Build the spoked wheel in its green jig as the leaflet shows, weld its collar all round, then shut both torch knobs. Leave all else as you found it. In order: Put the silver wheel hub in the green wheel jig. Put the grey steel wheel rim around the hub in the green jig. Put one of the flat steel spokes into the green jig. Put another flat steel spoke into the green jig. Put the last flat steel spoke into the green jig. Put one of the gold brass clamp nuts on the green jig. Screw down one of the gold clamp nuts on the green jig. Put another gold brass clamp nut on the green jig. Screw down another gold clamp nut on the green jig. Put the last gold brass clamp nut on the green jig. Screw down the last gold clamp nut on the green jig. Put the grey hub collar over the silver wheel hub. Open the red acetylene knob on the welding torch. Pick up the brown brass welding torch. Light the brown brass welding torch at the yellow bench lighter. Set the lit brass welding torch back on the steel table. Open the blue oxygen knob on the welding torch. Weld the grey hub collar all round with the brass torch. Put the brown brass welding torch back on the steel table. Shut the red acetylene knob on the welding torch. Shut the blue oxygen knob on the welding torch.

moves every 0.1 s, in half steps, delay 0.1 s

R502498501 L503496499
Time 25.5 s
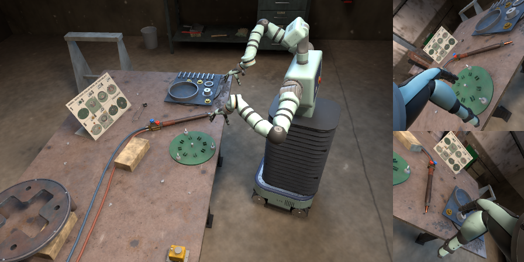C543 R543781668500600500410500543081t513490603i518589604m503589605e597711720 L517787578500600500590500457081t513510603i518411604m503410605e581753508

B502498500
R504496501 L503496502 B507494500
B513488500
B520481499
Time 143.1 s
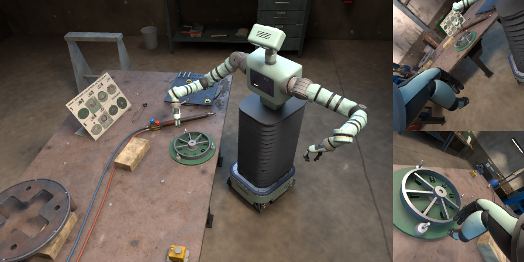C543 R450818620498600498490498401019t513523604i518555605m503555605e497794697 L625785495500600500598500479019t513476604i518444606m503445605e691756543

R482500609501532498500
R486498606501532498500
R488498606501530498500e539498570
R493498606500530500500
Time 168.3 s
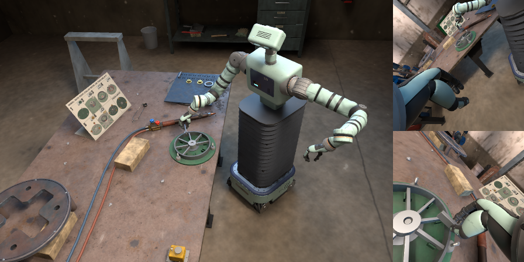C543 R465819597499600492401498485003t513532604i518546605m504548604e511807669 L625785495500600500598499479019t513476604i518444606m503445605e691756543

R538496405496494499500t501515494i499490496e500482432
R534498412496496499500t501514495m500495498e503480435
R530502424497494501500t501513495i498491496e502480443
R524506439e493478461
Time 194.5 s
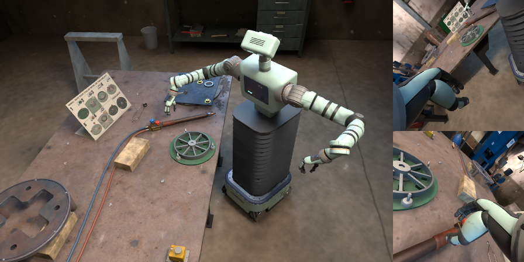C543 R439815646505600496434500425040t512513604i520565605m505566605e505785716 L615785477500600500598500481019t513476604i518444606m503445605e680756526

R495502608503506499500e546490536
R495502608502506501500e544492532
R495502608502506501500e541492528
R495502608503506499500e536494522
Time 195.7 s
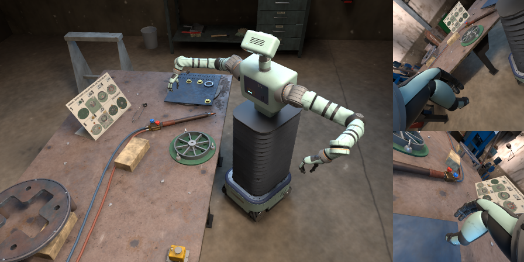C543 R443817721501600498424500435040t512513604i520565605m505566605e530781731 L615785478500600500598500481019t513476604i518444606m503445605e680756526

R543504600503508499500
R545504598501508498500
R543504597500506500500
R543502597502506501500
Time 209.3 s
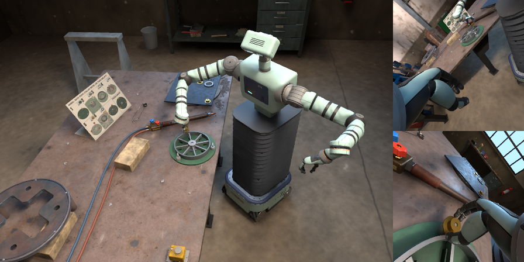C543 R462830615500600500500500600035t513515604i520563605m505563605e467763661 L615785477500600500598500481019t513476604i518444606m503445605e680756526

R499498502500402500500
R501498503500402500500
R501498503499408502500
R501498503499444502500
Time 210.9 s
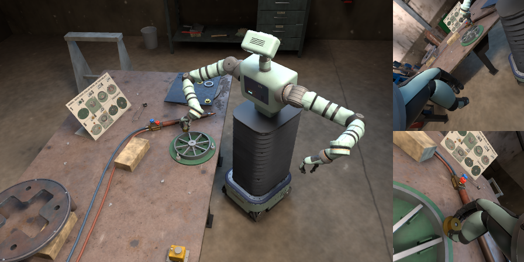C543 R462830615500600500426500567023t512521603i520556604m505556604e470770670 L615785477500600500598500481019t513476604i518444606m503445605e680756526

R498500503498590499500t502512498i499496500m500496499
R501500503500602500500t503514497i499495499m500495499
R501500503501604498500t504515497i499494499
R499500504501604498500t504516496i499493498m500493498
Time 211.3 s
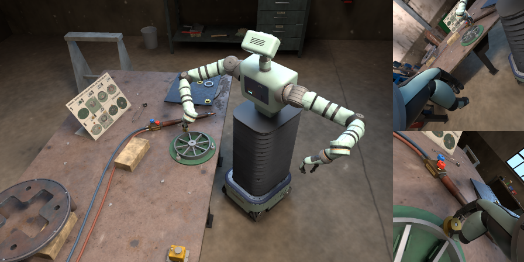C543 R462830615500600500494500600021t511522604i520556605m505556605e467761659 L615785477500600500598500481019t513476604i518444606m503445605e680756526

R499500504500604500500t504517495i499492498
R501500503500604500500t503519495i499491498m499492498
R501500503500604500500t504520494m499492497
R501500503500604500500
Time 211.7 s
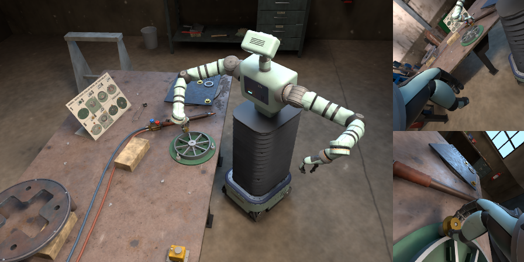C543 R462830615499600500567500575020t512522604i520556605m505555605e466758659 L615785477500600500598500481019t513476604i518444606m503445605e680756526

R501500503498602499500t504521493i498490497m500491497
R501500503498602499500t504522492i498489496
R501500503500604500500t503523492m500491497
R501500503498604499500t503525491i498488496m500491496
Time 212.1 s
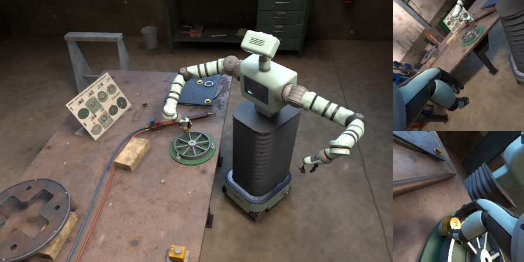C543 R462830615499600501599501516020t513523604i520556605m505555605e467758670 L615785477500600500598500481019t513476604i518444606m503445605e680756526

R501500503498604499500
R501500503498604499500t504526490i498487496m499490496
R501500503498602499500t504527489
R502500501498604499500t504528488m499489495e519470564
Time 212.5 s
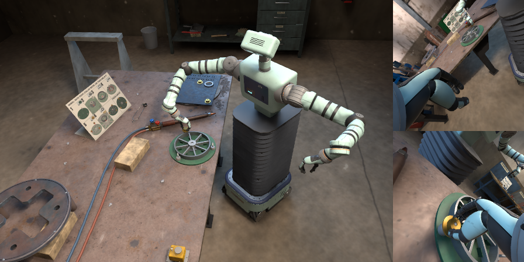C543 R462830615500600501581501441020t512523604i520556605m505555604e471755687 L615785478500600500598500481019t513476604i518444606m503445605e680756526

R502500501498602499500t504529488i498485495m500489495
R500500500498588499500
R500500500500576500500t505530487i498484495m500488495
R499502502499570502500e501458503
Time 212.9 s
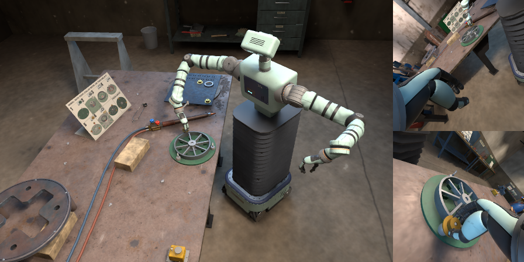C543 R461830615500600501522501403019t512523604i520555605m505554604e474747695 L615785478500600500598500481019t513476604i518444606m503445605e680756526

R502502501497562501500
R504502501498556499500e509510516
R503502499499556497500e515540527
R502502501498564499500t505529488i498487495m501490496e518556527
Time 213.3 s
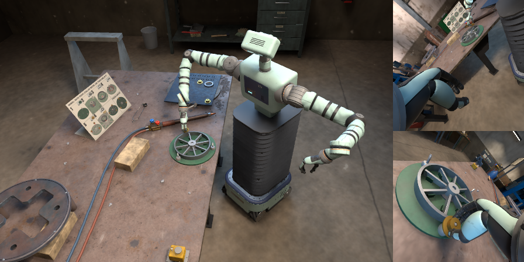C543 R462830615500600501476501403019t511523604i520555605m504554604e475747699 L615785477500600500598500481019t513476604i518444606m503445605e680755526

R502502501500582500500t505528489i498487496m501491496
R500502500499598502500t505527489
R500502500499604502500t506526490
R500500500499604502500t504517495i498492498m500494498
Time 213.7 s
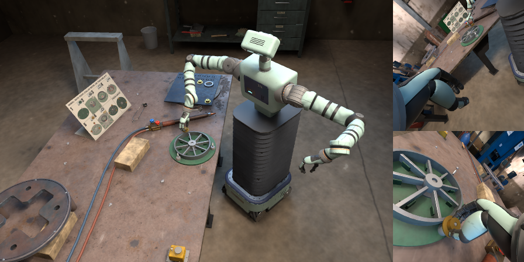C543 R462830615501600500422501437019t510523604i521555605m505554604e477761699 L615785478500600500598500481019t513476604i518444606m503445605e680755526

R498500499500602500500t501503500i500499500m500499500
R498500499500584500500t500499500i500501500m500501500
R500498500t500499500i500502500m500502500
R500498500502488501500i500503500m500502500
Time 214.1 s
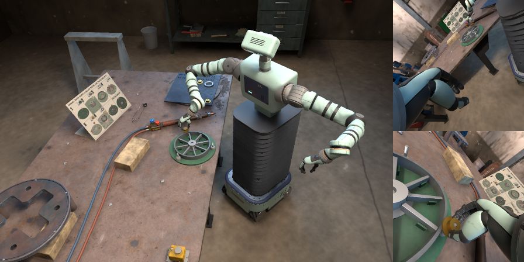C543 R461830615501600499400501498023t509520604i521555605m505555605e476772690 L615785477500600500598500481019t513476604i518444606m503445605e680755526

R500498500502442501500t502499500i500503500m500503500e500458536
R501498503500412500500t503494499i500507500m500507500
R501498503500400500500t503495499
R501498503498398499500t502496500i500504500m500505501
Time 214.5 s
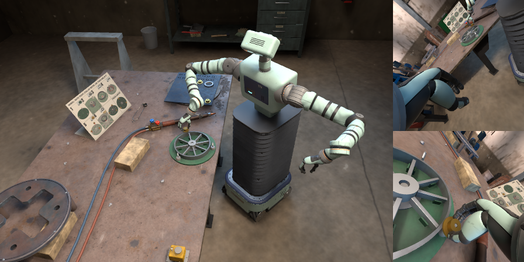C543 R462830615501600501412501452031t511517604i521560605m505560605e477761698 L615785477500600500598500481019t513476604i518444606m503445605e680756526

R502498501498398499500t501499500
R502496501497404498500e491434496
R501496503497422498500t500501500
R499496502498436499500
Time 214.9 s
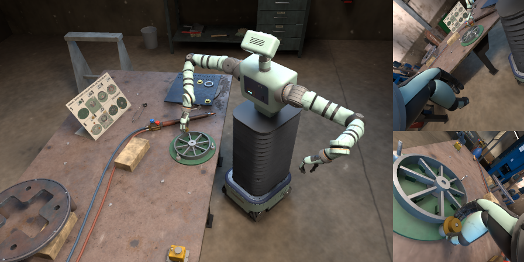C543 R462830615500600501468501405036t512514604i521563605m505564605e476748699 L615785477500600500598500481019t513476604i518444606m503445605e680755526

R497496501498440499500
R496496502500434500500e493514488
R500496500498424499500
R504496501497434498500
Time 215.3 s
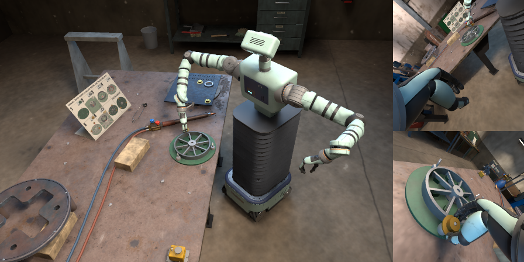C543 R461831615500600502517502402036t512515604i521563605m505563605e474749696 L615785477500600500598500481019t513476604i518444606m503445605e680756526

R503496499497466498500
hold
hold
hold
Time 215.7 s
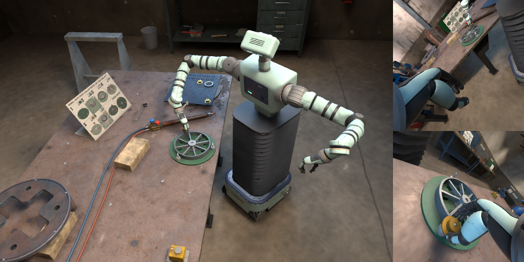C543 R462830615501600500539499408036t512515604i521563605m505563605e473752695 L615785477500600500598500481019t513476604i518444606m503445605e680756526

hold
R501498503
R501498506502500501500
hold
hold
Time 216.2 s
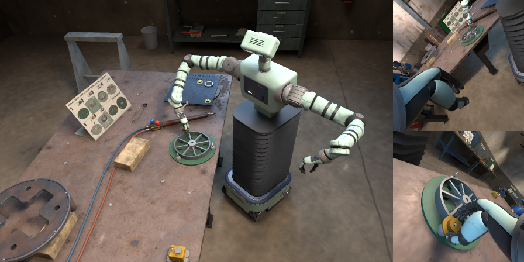C543 R462830615500600500539500408036t512515604i521563605m505564606e473751695 L615785477500600500598500481019t513476604i518444606m503445605e680756526

Ri499500500
hold
R502500501500482500500
R502500501500440500500
R501498503500410500500
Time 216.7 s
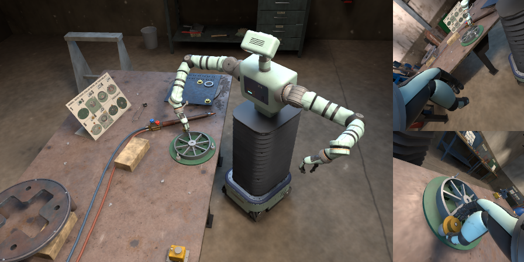C543 R462830615500600501550501413036t512515604i520563605m505564605e472754692 L615785477500600500598500481019t513476604i518444606m503445605e680756526

R502498501500400500500
R500496500500400500500e478520422
R502496501500400500500
R502496501502398501500
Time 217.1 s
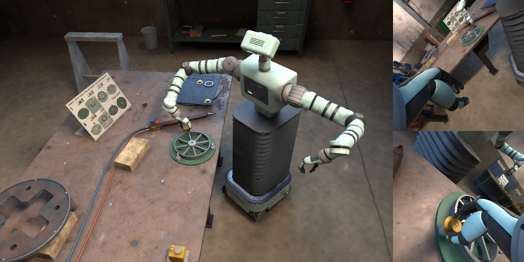C543 R462830615500600500596500472036t512515604i520563605m505564606e468759677 L615785477500600500598499481019t513476604i518444606m503445605e680756526

R502498501502400501500
R501498503502400501500
R501496503502398501500
R502496501502398501500
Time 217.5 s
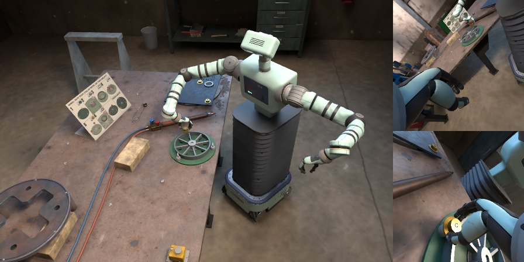C543 R462830616500600500588500547036t512515604i520563605m505563606e467761664 L615785477500600500598499481019t513476604i518444606m503445605e680756526

R502498501501400503500
R499498502501400503500
R499498502502398501500
R501498503502398501500
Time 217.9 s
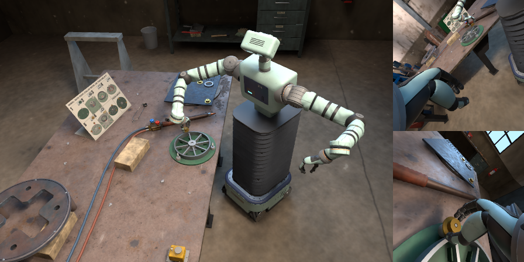C543 R462830616500600500530500595036t512515604i520563605m505563606e467762659 L615785477500600500598500481019t513476604i518444606m503445605e680756526

R501498503499400502500e503506514
R499498502500402500500
R501498503500402500500
R501498503499418502500t500505500i500496500m500494499
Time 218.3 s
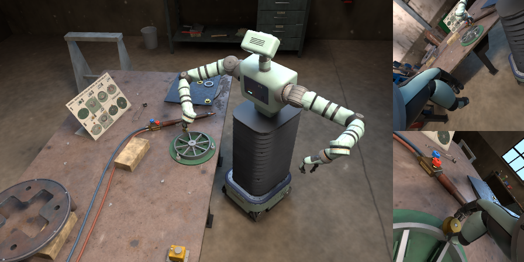C543 R462830616500600500446500584036t512515604i520563605m505563606e468766666 L615785477500600500598500481019t513476604i518444606m503445605e680755526

R501498503499450502500t500510500i500490500m500489499
R501498503500478500500t500505500i500495500m500496499
Rt501509498i500497499m500497499
Rt501507498i500500499
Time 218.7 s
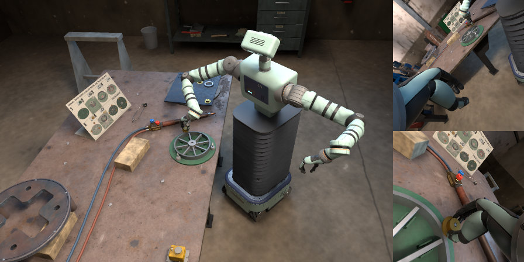C543 R462830615500600500427500569025t513519604i520557605m505556605e470770670 L615785477500600500598500481019t513476604i518444606m503445605e680755526

R498498503499500502500t501511498i500497499m500496499
Rt501511498i500496499
R499498504t501512498m500496499
R499498504500508500500t501514497i499496500m500496499
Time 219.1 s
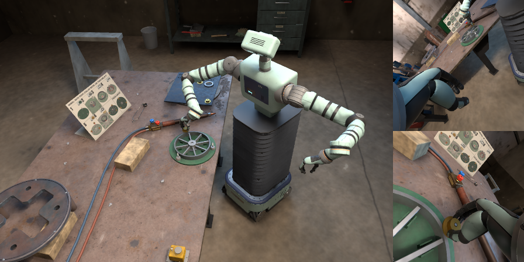C543 R462830615499600500427500568022t513521604i520556604m506555604e470770671 L615785477500600500598500481019t513476604i518444606m503445605e680755526

R499498504500522500500t501515496i499495499m500495498
R499500504498546499500t501516496i499494499m499494498
R499500504498576499500t502517495m499493498
R499500504501596498500t502518495i499493499
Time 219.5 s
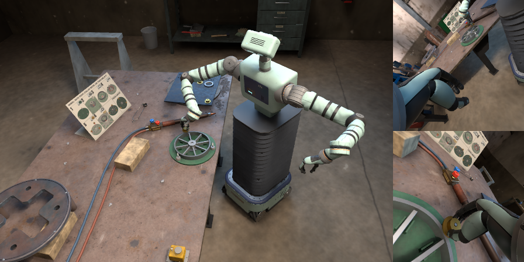C543 R462830615499600499454500589021t512521604i520555605m505555604e468765664 L615785477500600500598500481019t513476604i518444606m503445605e680755526

R501498503501604498500t502520494i499493498m500492497
R501498506500606500500
R502500504500604500500t503521493i499492497m500491497
R502500504500604500500t503523493
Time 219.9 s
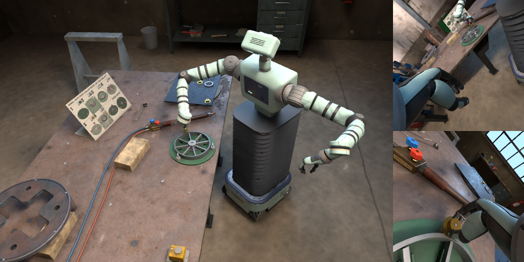C543 R462830615499600500521500598021t512521604i520554605m505555604e466759658 L615785477500600500598500481019t513476604i518444606m503445605e680755526

R502498504500604500500
R501498503500604500500t504525491m499490496
R501500503498606499500t504526491i498491498
R501500503498604499500
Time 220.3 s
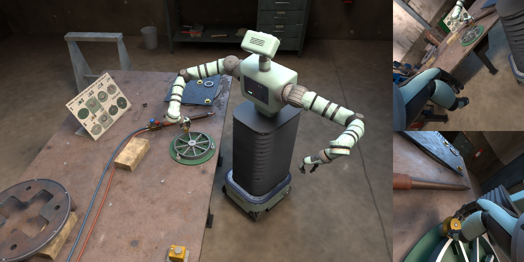C543 R462830615499600500589501545020t512522604i520554604m505555605e466758664 L615785477500600500598500481019t513476604i518444606m503445605e680755526

R502498501501604498500t504527490i498490497m500488495
R502498501501604498500
R501500503498604499500t504529489i499488496m500487495
R501498503498604499500t504529488
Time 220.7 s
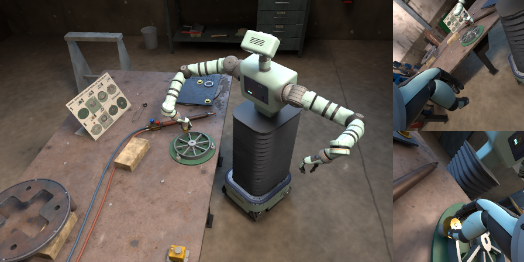C543 R462830615500600501598501478020t513522604i520555605m506555605e468757678 L615785477500600500598500481019t513476604i518444606m503445605e680755526

R499498502498604499500t504530487i498487495m499486494e518476573
R499500502498604499500
R499500502500604500500
R499500502500596500500
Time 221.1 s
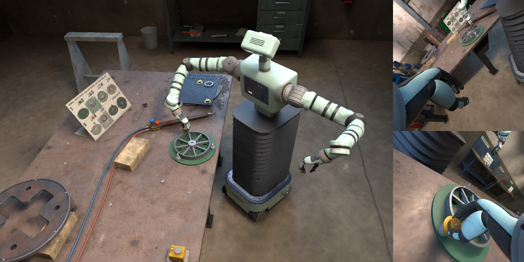C543 R462830615500600502545501411019t513523604i520555605m505555605e473751693 L615785478500600500598500481019t513476604i518444606m503445605e680756526

R499500502497576501500
R498500503497562501500
R498500503498556499500t503528488
R501500503499558497500
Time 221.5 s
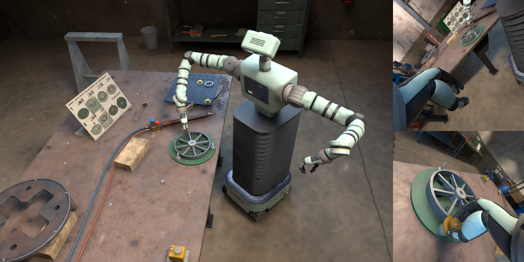C543 R462831615500600501500501400019t514523604i520555605m505555605e474744696 L615785477500600500598500481019t513476604i518444606m503445605e680756526

R502500501498560499500e515532527
R499500502499562502500e521556533
R498500503500572500500t502529488
R498500503500588500500
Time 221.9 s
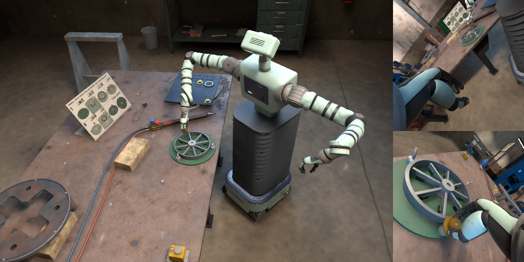C543 R462831615501600501456501410019t515523604i520555604m505555605e477753701 L615785477500600500598500481019t513476604i518444606m503445605e680756526

R498500503499600502500
R498500503499604502500
R498500503499606502500t500517495i499492498m500492497
R498500503500606500500t500502500i500499500m500499500
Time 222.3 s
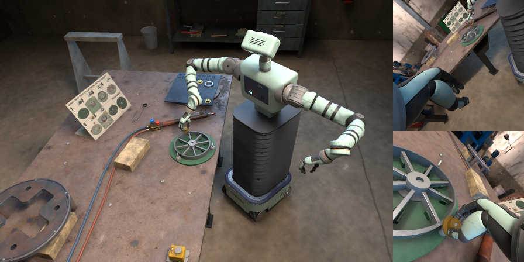C543 R462830615501600500406501465019t515523604i520555604m505555605e477769695 L615785477500600500598500481019t513476604i518444606m503445605e680755526

R498500503502580501500t500499500i500501500m500501500
Rt500499500i500502500m500502500
R501500503502482501500t500500499i500503500m500503500
R499500504500436500500t500499499i500503500m500503500
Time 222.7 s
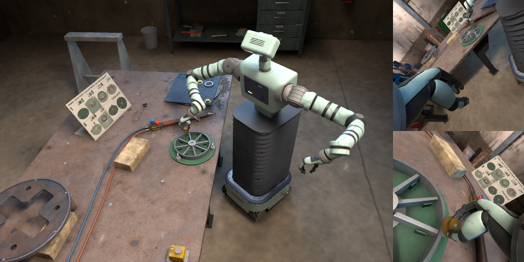C543 R461830615500600500400500506024t514520605i520556605m506557605e477775689 L615785477500600500598500481019t513476604i518444606m503445605e680756526

R501500503500408500500t499495499i500506500m500505500
R501498503500398500500t498494500m500505500e505424557
R501498503498396499500t498496501i500505501m500506501
R502498501498394499500t499499501i500502501
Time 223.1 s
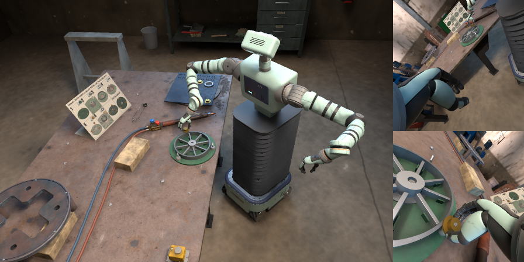C543 R462831615500600501419501442034t514515604i520562605m505561604e478760700 L615785478500600500598500481019t513476604i518444606m503445605e680755526

R500498500498404499500
R499498502497422498500m500504501e486442488
R499498502497434498500
R498498503498440499500m500504502
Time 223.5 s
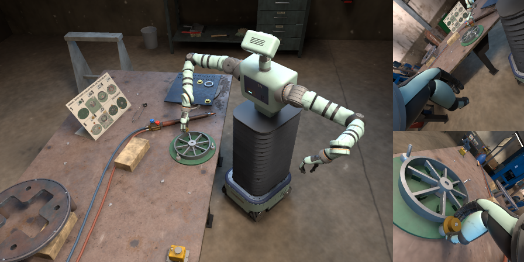C543 R462831615500600501474501404036t513515605i520563606m505563604e476748699 L615785477500600500598500481019t513476604i518444606m503445605e680755526

R496498502500440500500e491500484
R499498502500436500500m500499500
R504498501499432497500m500497499
R503498499499420497500i499499499
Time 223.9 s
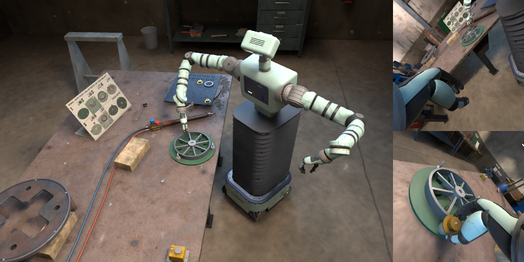C543 R461831616500600501521501402037t513515605i520564606m505565606e474751696 L615785477500600500598500481019t513476604i518444606m503445605e680756526

R501496498498406499500
R502496501500398500500
R502498501500396500500
R502498501500398500500i501500501
